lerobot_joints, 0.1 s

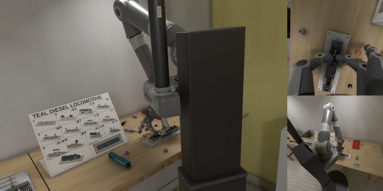R joints -35 54 -21 141 -64 -33 65, 313 94 41, -11 14 -98, 83 56 -1, 5, tips 0 -18 158, 30 97 176, 0 11 160, -30 99 175. Torso joints 963. Base. Camera -765 371 596, 94 -20 -29, -23 -97 -9
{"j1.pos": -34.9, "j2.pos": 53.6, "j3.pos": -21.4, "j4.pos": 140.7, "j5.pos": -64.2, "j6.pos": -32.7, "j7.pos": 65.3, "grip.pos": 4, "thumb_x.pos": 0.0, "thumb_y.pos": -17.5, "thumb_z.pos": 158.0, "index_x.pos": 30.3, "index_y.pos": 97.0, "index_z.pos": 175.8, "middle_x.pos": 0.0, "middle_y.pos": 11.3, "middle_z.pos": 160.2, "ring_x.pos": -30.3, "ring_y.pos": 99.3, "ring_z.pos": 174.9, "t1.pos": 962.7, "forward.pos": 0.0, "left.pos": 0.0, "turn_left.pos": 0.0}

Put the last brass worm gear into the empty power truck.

{"j1.pos": -34.7, "j2.pos": 53.7, "j3.pos": -21.5, "j4.pos": 140.5, "j5.pos": -64.2, "j6.pos": -32.8, "j7.pos": 65.3, "grip.pos": 0, "thumb_x.pos": 0.0, "thumb_y.pos": -12.2, "thumb_z.pos": 155.4, "index_x.pos": 30.3, "index_y.pos": 97.5, "index_z.pos": 175.6, "middle_x.pos": 0.0, "middle_y.pos": 2.8, "middle_z.pos": 155.7, "ring_x.pos": -30.3, "ring_y.pos": 99.3, "ring_z.pos": 174.9, "t1.pos": 962.5, "forward.pos": 0.1, "left.pos": 0.0, "turn_left.pos": 0.0}
